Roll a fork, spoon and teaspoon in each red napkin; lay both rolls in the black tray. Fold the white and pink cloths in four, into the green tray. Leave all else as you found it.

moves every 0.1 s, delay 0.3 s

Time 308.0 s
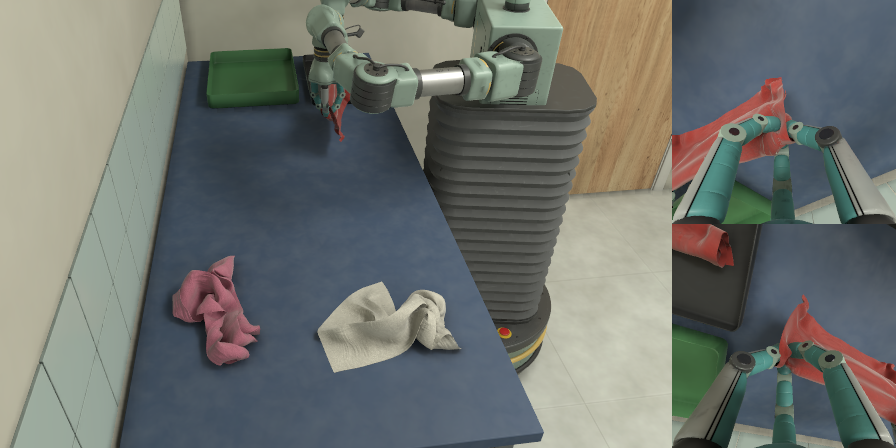C537 R495682678500600500495500400001t500496647i508508647m492506648e533639735 L491682618500600501493501400001t500505646i511494645m495493648e519635553

B503491496
B502492496
B502492497
B502493497
B501494498
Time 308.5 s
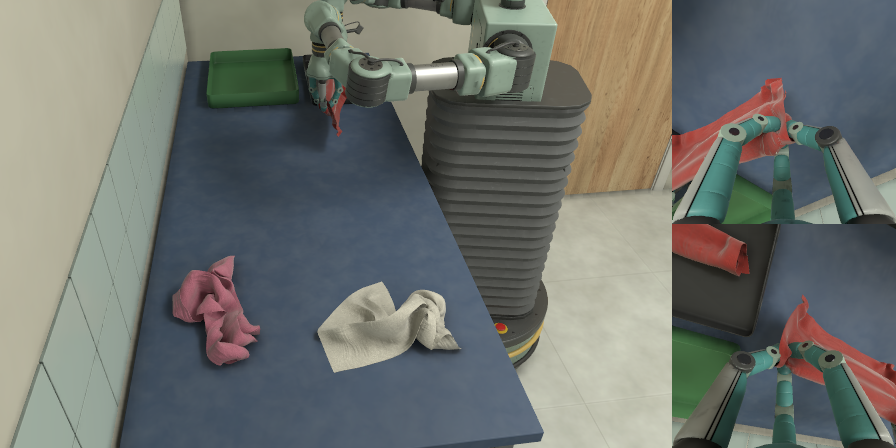C537 R495682686500600500493500400001t500496647i508508647m492506648e533639742 L489682625500600501492501400001t500505646i511494645m495493648e517635561

B501496498
B501497499
hold
hold
B500499499
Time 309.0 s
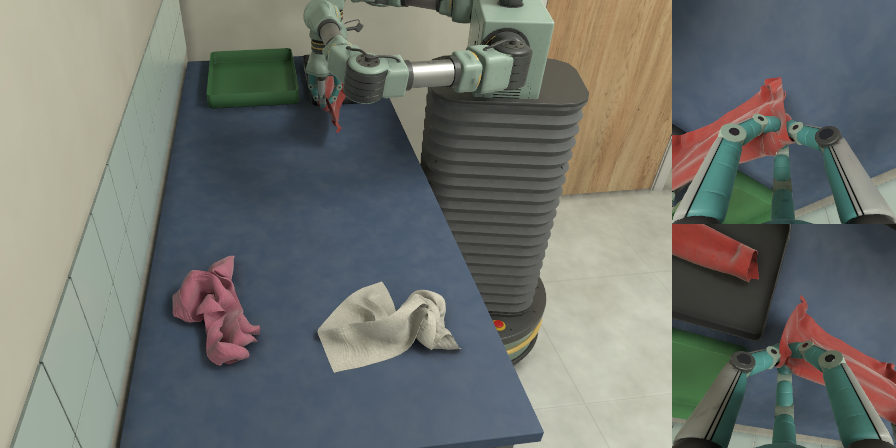C537 R495682690500600500493500400001t500496647i508508647m492506648e534639746 L489681630500600501491501400001t500505646i511494645m495493648e515635565

B501496498
B502494498
B502493497
B502493496
B502492496
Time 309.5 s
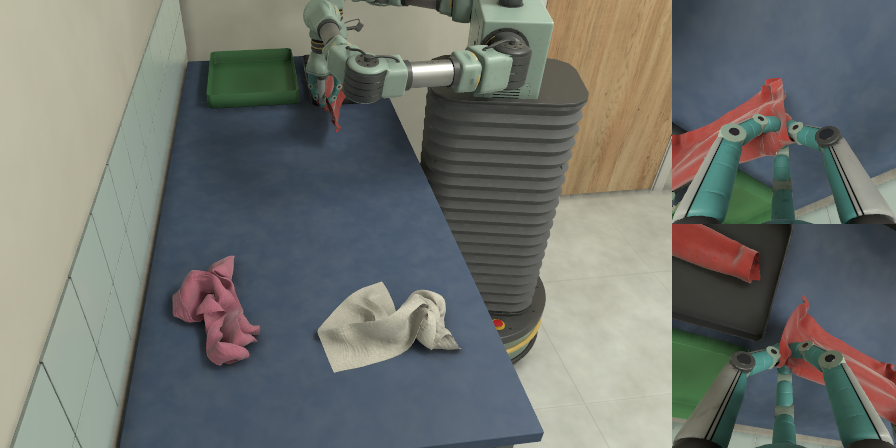C537 R495681691500600500492500400001t500496647i508508647m492506648e534639747 L488682631500600501491501400001t500505646i511494645m495494648e515635567

B503491497
B503490496
B503490496
B502490496
B502490496
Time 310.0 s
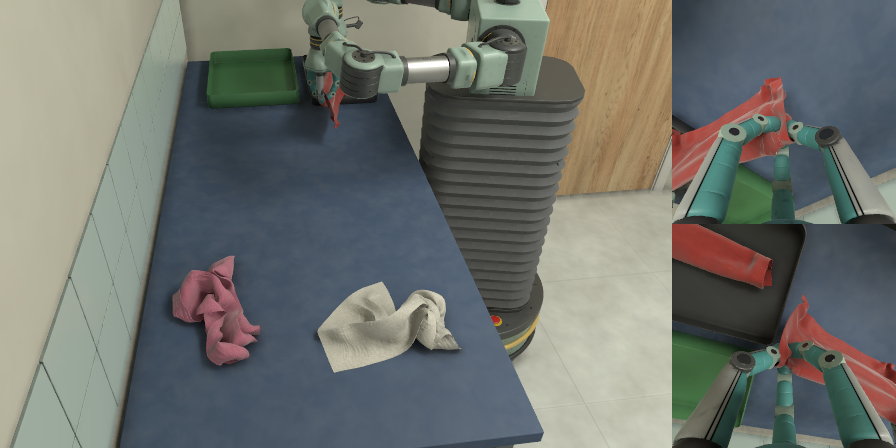C537 R495682697500600500491500400001t500496647i508508647m492506648e535639753 L487682637500600501489501401001t500505646i511494645m495494648e513635572

B502491496
B503492496
B502493497
B502494497
B501496498
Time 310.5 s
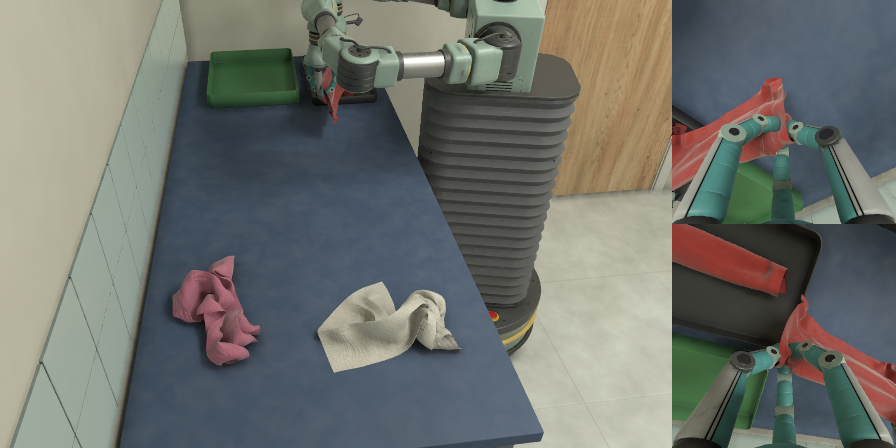C537 R495682705500600500489500401001t500496647i508508647m492506648e535639759 L487681645500600501488501401001t500505646i511494645m495494648e511635579

B501497499
hold
B500499499
B500498499
B501497499
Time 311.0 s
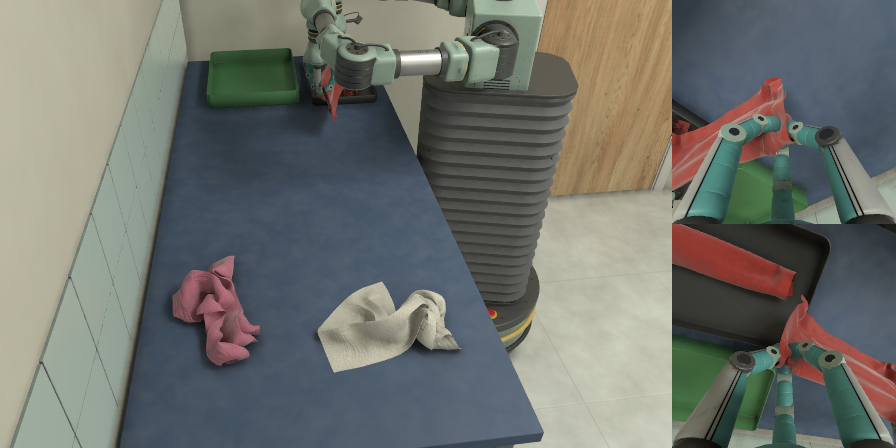C537 R495682709500600500489500401001t500496647i508508647m492506648e536639763 L486682648500600501487501401001t500505646i511494645m495494648e510635583

B502496498
B502494497
B502493497
B502492497
B502491496
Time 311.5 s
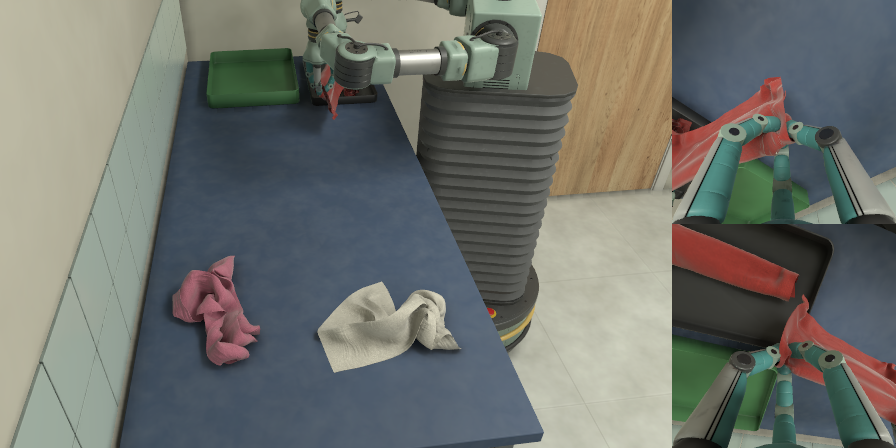C537 R495682710500600500488500401001t500496647i508508647m492506648e536639765 L485682650500600501486501401001t500505646i511494645m495494648e509635585

B503490496
B503490496
B503490496
B502490495
B502491496
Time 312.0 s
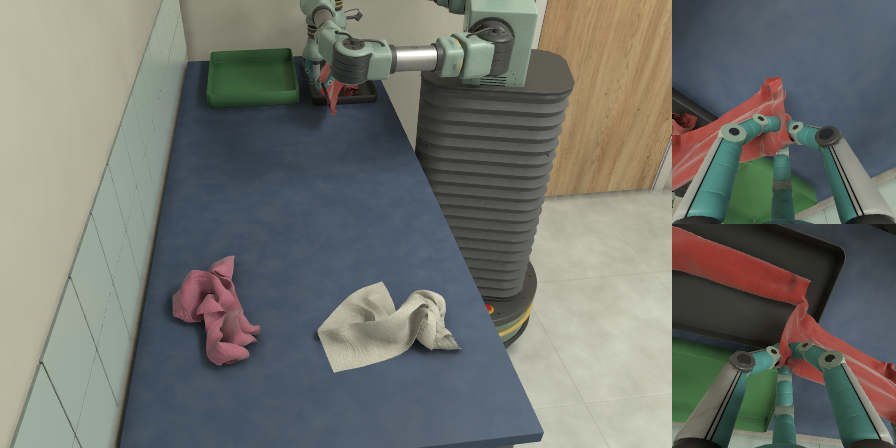C537 R495681717500600500487500401001t500496647i508508647m492506648e537639771 L485681657500600501485501401001t500505646i511494645m495494648e508635591

B502492496
B503492497
B502493497
B502494498
B501496498
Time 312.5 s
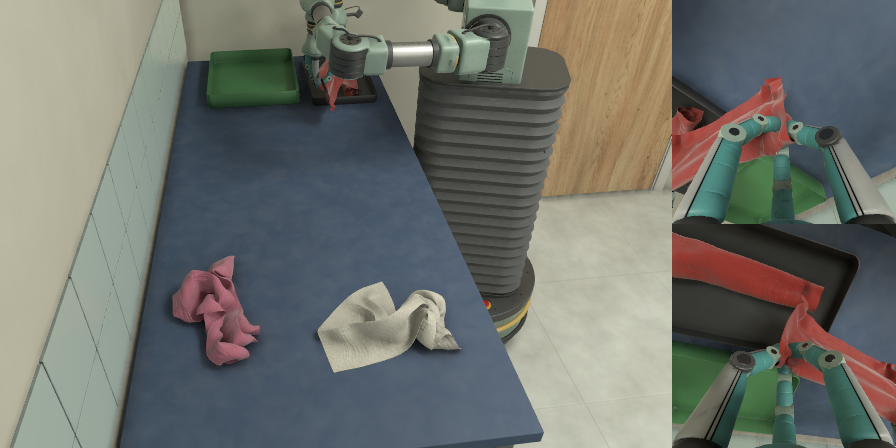C537 R495682725500600500485500401001t500496647i508508647m492506648e538639778 L484681665500600501483501401001t500505646i511494645m495494648e506635599

B501498499
hold
B500498499
B501495498
B503491496
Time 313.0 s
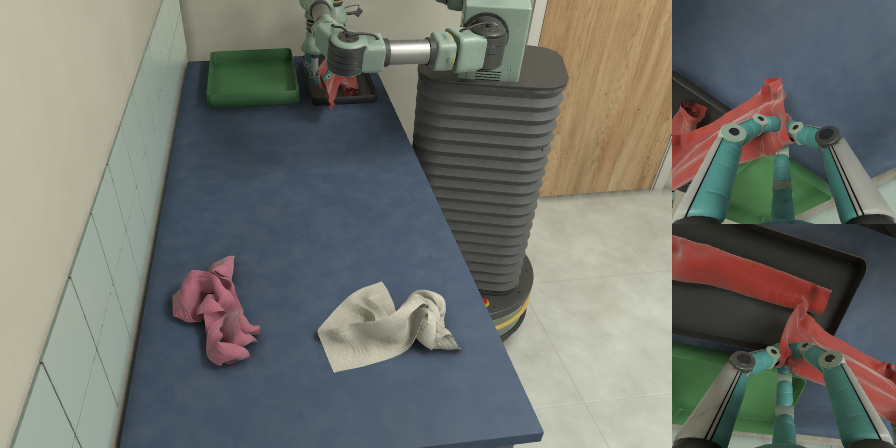C537 R495682728500600500484500401001t500496647i508508647m492506648e539639780 L484682668500600501483501401001t500505646i511494645m495494648e505635602

B504488495
B504486494
B504485494
B503486494
B503488495
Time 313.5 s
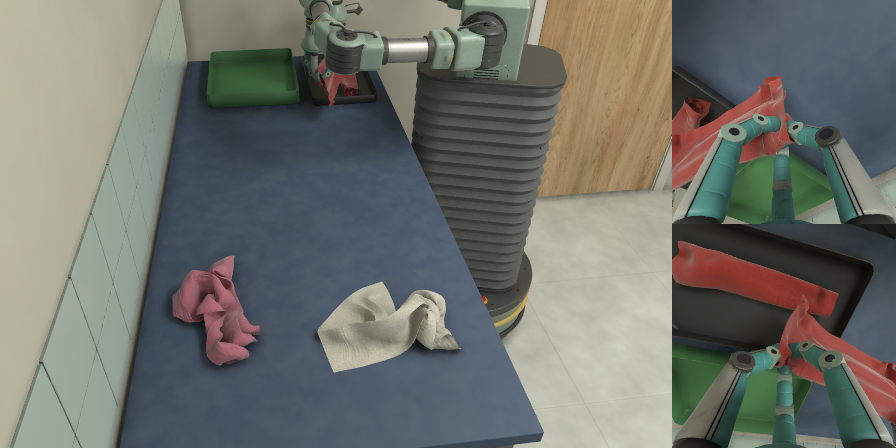C537 R495682733500600500483500401001t500496647i508508647m492506648e539639785 L483682673500600501482501402001t500505646i511494645m495494648e504635606

B503491496
B502494497
hold
hold
hold
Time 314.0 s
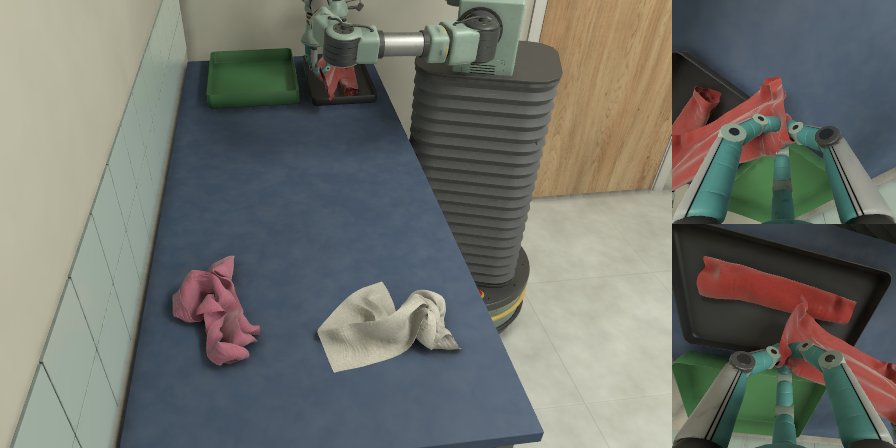C537 R496682742500600500481500402001t500496647i508508647m492506648e541639793 L483681683500600500480501402001t500505646i511494645m495494648e502635615

hold
hold
hold
hold
hold
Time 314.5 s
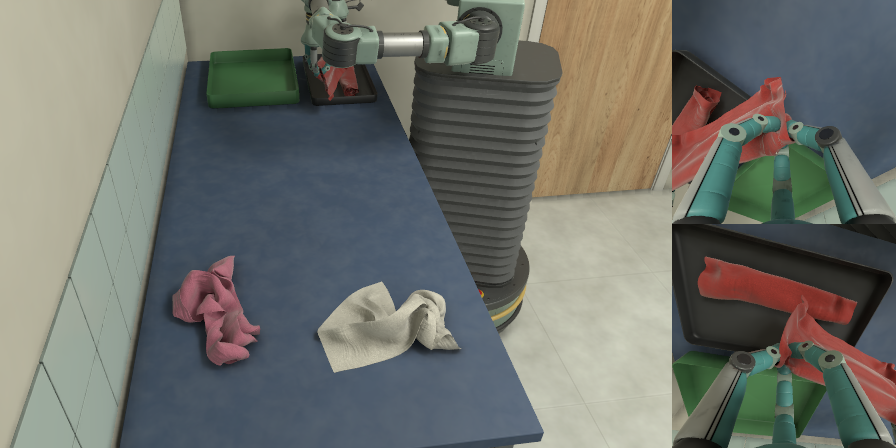C537 R496682742500600500481500402001t500496647i508508647m492506648e541639794 L483682683500600501480501402001t500505646i511494645m495494648e502635616

hold
hold
hold
hold
hold
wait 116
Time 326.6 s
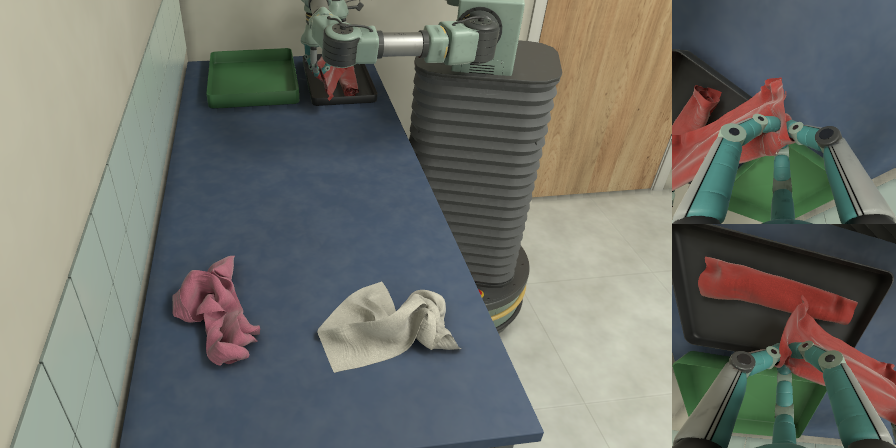C537 R496682742500600500481500402001t500496647i508508647m492506648e541639794 L483682683500600501480501402001t500505646i511494645m495494648e502635616

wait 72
R496499506501499501500 L500499505500498502500
R490499512501497503500 L498499510500496503500
R485499518501495504500 L497500516500494504500
R483499521501494505500 L496500519501493505500
R480500525501493506500 L496500522501492506500
R477500527501492506500 L495499524501491507500
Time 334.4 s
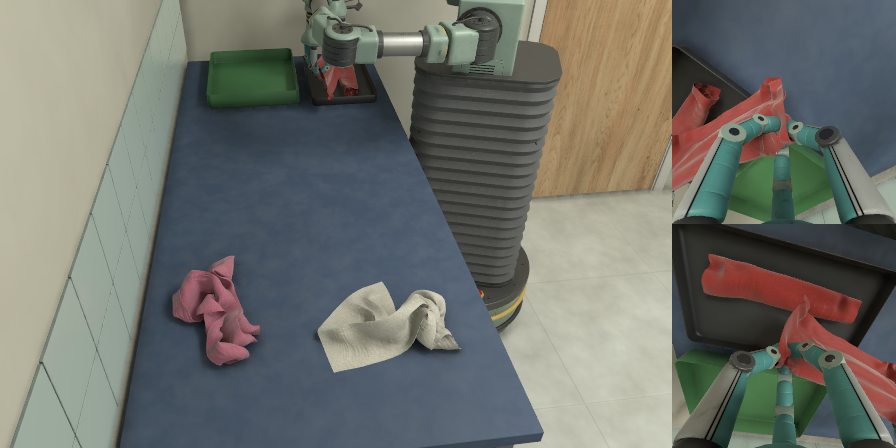C537 R494682744499600501483500402001t500496647i508508647m492506648e542638795 L482682685499600501482500402001t500505646i511494645m495494648e502635618

R473500530501490507500 L494500527501490507500
R471500532501489508500 L494500530500490507500
R470500533500489508500 L494500532500489508500
R470501532500489508500 L494500533500489508500
R472501529500490508500 L494501530500490508500
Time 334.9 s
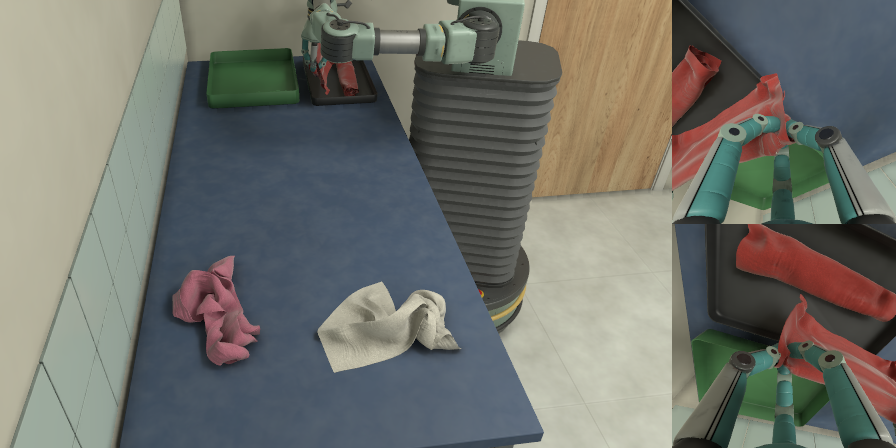C537 R484682756490599501495500400001t500496647i508508647m492506648e544638798 L479682695490599501495500400001t500505646i511494645m495494648e501636627

R476503525500491508500 L494503526500491507500
R483507517500494506500 L496508517500494505500
R490513509500497504500 L497513509500497504500
R496516502500499502500 L498517503
R499516499500499502500 L499516499500500502500e500508501
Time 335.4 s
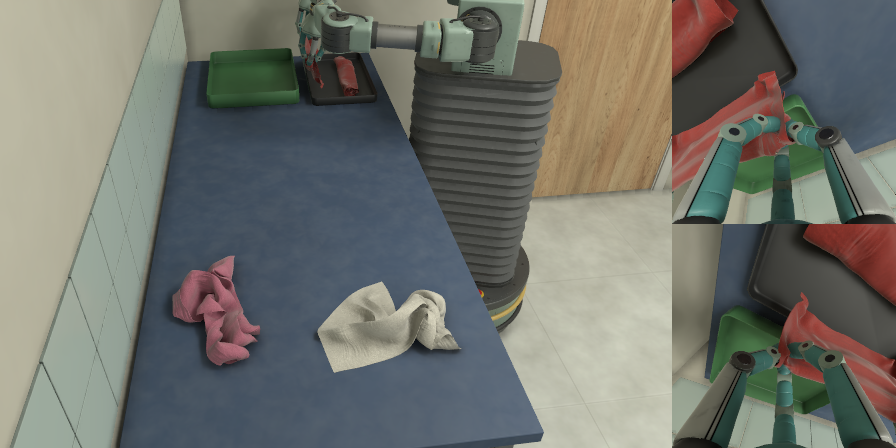C537 R470683770478598498512501401001t500496647i508508647m492506648e546639800 L476683710478598498512500401001t500505646i511494645m495494648e501636642

R500510498 L500510498e500503500
L501503498
hold
hold
hold
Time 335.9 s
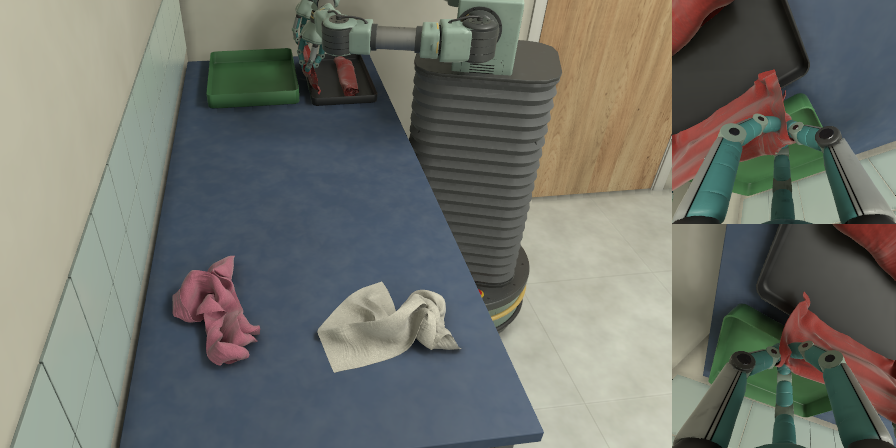C537 R466690773474597497515501401001t500496647i508508646m492505648e547644800 L474690712474597496514500401001t500505646i511494645m495494648e501639645

hold
hold
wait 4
R502502498 L501503498
R502507499 L502507498
R504511499 L503511499
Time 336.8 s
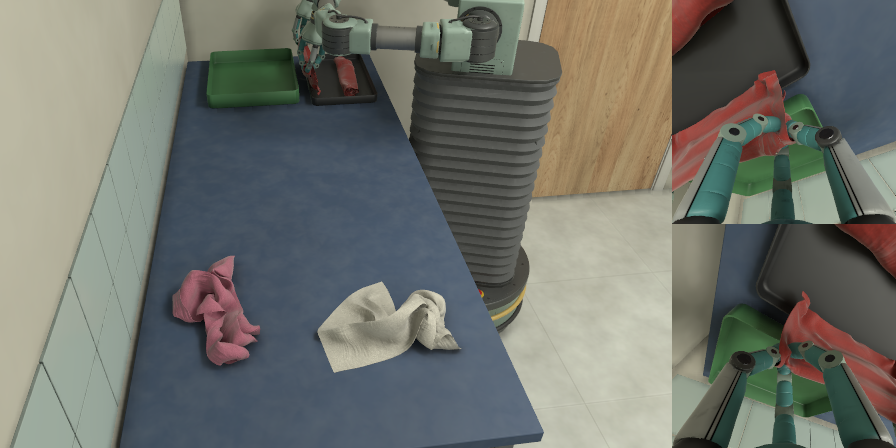C537 R466691773474597497515501401001t500496647i508508646m492505648e547645800 L474691712474597497514500401001t500505646i511494645m495494648e501639645

R505511500 L505512499
R510510500 L510512500
R516509501500500499500 L516510501501499499500
R521508501 L521508501
R524507502500500498500 L524507502501500498500
